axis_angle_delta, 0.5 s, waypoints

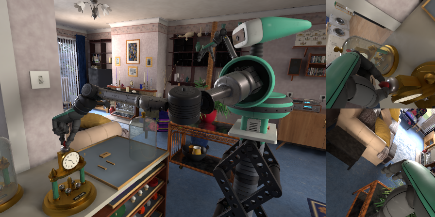R 380 -426 1402, -1 -1 -100, 100 -1 -1, 96, tips 15 -12 123, 21 106 124, 4 106 125, -13 107 122, -28 104 102. L 559 601 1047, -7 32 -94, -99 -15 2, 1, tips 15 -36 124, 16 -60 125, 7 -45 63, -10 -43 56, -22 -42 51. Base. Camera -65 957 1332, 49 -84 -22, -86 -51 4

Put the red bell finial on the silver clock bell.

right thumb: 0.0 0.0 0.0
left position: 0.0 0.0 -0.1; gripper: 0.7; thumb: 0.0 0.4 0.0; index: 0.0 -0.4 0.0; middle: 0.0 0.0 0.0; ring: 0.0 0.1 0.0; little: 0.0 0.0 0.1
